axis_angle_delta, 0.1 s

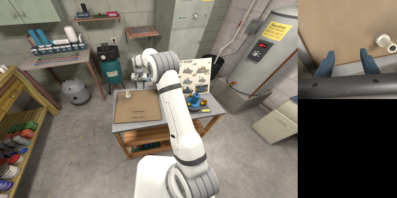R 656 264 150, 0 0 -100, 0 100 0, 49. Base. Camera 3 155 730, 67 4 -74, 6 -100 0

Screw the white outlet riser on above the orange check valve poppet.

position: 0.9 4.5 -0.8; rotation: -0.01 0.00 1.00 9.0
